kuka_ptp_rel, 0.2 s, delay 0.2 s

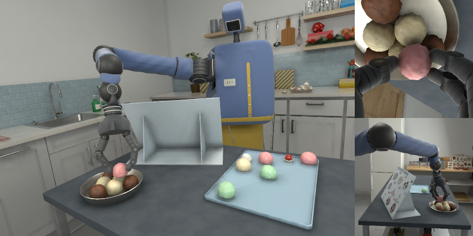R joints 117 58 -123 102 -60 6 19, 831 -419 80, 29 14 -95, -42 91 0, 40, tips 0 -32 176, 15 30 178, -15 30 178. Torso joints 627. Camera 1425 -34 371, -94 -26 -20, -25 96 -9

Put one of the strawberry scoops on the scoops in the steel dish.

GRIP(46.3)
SET_thumb({thumb_x 0.0, thumb_y -3.0, thumb_z 0.4})
SET_index({index_x 0.0, index_y 2.7, index_z 0.3})
SET_middle({middle_x 0.0, middle_y 2.7, middle_z 0.2})
